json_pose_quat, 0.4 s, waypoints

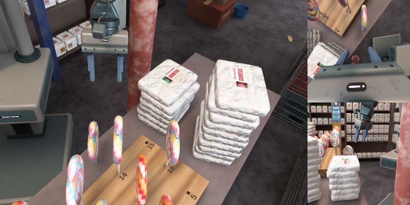R 199 432 236, 30 -3 -95, -6 -100 1, 60. Camera 697 443 696, -65 17 -74, 14 98 10
{"arm": {"position": [0.199, 0.432, 0.236], "rotation": [0.009, 0.988, -0.029, 0.151], "gripper": 0.060}}

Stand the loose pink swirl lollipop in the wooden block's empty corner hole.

{"arm": {"position": [0.279, 0.395, 0.216], "rotation": [0.015, 0.975, -0.040, 0.218]}}
